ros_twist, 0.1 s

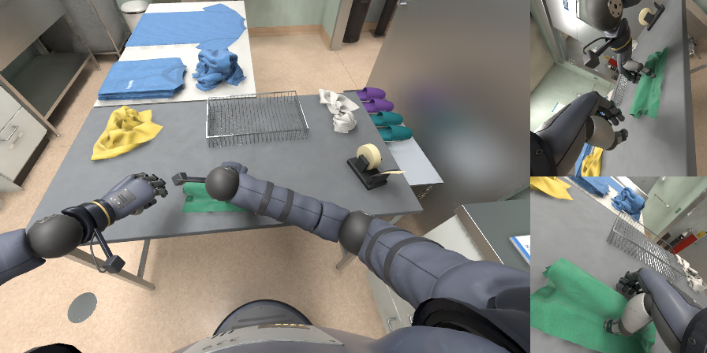R 506 67 859, 5 7 -100, 99 -15 4, 64, tips 15 7 124, 21 86 125, 4 86 125, -12 87 121, -28 89 109. L 448 246 927, 52 -1 -86, -55 76 -34, 14, tips 15 -32 124, 21 -62 126, 4 -61 125, -12 -62 122, -27 -64 109. Base. Head -6 54. Camera 123 -7 1437, 58 -6 -81, -10 -99 0

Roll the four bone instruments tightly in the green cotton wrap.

right_twist: {linear: {x: 0.002, y: 0.000, z: -0.009}, angular: {x: 0.00, y: 0.00, z: 0.00}}
right_gripper: {position: 0.064}
right_thumb: {thumb_x: 0.000, thumb_y: 0.000, thumb_z: 0.000}
right_index: {index_x: 0.000, index_y: 0.000, index_z: 0.000}
right_middle: {middle_x: 0.000, middle_y: 0.000, middle_z: 0.000}
right_ring: {ring_x: 0.000, ring_y: 0.000, ring_z: 0.000}
right_little: {little_x: 0.000, little_y: -0.009, little_z: -0.010}
left_twist: {linear: {x: 0.000, y: 0.000, z: 0.000}, angular: {x: 0.00, y: 0.00, z: 0.00}}
left_gripper: {position: 0.015}
left_thumb: {thumb_x: 0.000, thumb_y: 0.000, thumb_z: 0.000}
left_index: {index_x: 0.000, index_y: 0.000, index_z: 0.000}
left_middle: {middle_x: 0.000, middle_y: 0.000, middle_z: 0.000}
left_ring: {ring_x: 0.000, ring_y: 0.000, ring_z: 0.000}
left_little: {little_x: 0.000, little_y: 0.000, little_z: 0.000}
cmd_vel: {linear: {x: 0.000, y: 0.000}, angular: {z: 0.00}}
head: {pan: 0.00, tilt: 0.00}
